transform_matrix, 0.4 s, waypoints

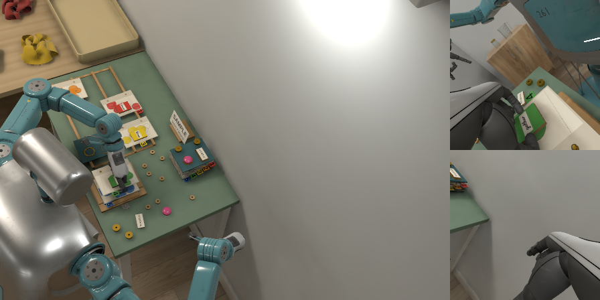R 468 -413 175, 0 0 -100, 100 -9 0, 72, tips 15 -12 123, 16 106 124, 6 44 74. L 401 62 76, -3 0 -100, 27 96 -1, 23, tips 17 -20 107, 17 -72 107, 6 -44 63. Base. Camera -115 -720 1665, 47 33 -82, 70 -70 12
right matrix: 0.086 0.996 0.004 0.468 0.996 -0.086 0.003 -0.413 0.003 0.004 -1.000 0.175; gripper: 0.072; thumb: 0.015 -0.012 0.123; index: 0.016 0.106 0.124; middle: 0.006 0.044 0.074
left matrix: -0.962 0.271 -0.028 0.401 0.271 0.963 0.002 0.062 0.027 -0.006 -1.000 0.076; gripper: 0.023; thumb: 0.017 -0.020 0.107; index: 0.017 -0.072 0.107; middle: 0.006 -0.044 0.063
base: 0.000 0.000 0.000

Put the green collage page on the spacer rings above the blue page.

right gripper: 0.071
left matrix: -0.962 0.271 -0.028 0.402 0.271 0.962 0.002 0.062 0.027 -0.006 -1.000 0.036; gripper: 0.008; thumb: 0.017 -0.032 0.103; index: 0.019 -0.062 0.103
